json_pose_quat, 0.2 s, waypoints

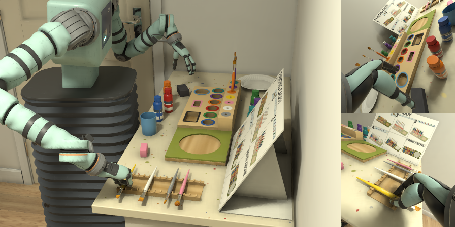R 202 -488 24, 7 44 -90, 98 -18 -1, 2, tips 13 27 105, 13 47 105, 5 37 59. L 350 186 120, 0 0 -100, -77 63 0, 80, tips 12 7 104, 18 -85 105, 3 -85 105. Base. Camera 425 -1572 780, -7 90 -44, 100 6 -3
{"right": {"position": [0.202, -0.488, 0.024], "rotation": [0.149, -0.750, -0.621, -0.173], "gripper": 0.002, "thumb": [0.013, 0.027, 0.105], "index": [0.013, 0.047, 0.105], "middle": [0.005, 0.037, 0.059]}, "left": {"position": [0.350, 0.186, 0.120], "rotation": [0.001, 0.428, -0.904, 0.000], "gripper": 0.080, "thumb": [0.012, 0.007, 0.104], "index": [0.018, -0.085, 0.105], "middle": [0.003, -0.085, 0.105]}, "base": [0.000, 0.000, 0.000]}

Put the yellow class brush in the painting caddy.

{"right": {"position": [0.203, -0.488, 0.053], "gripper": 0.000, "thumb": [0.013, 0.033, 0.103], "index": [0.014, 0.042, 0.104], "middle": [0.005, 0.037, 0.058]}, "left": {"position": [0.351, 0.186, 0.120], "rotation": [-0.001, 0.428, -0.904, -0.001], "gripper": 0.079, "index": [0.017, -0.085, 0.106]}, "base": [0.001, 0.001, -0.001]}
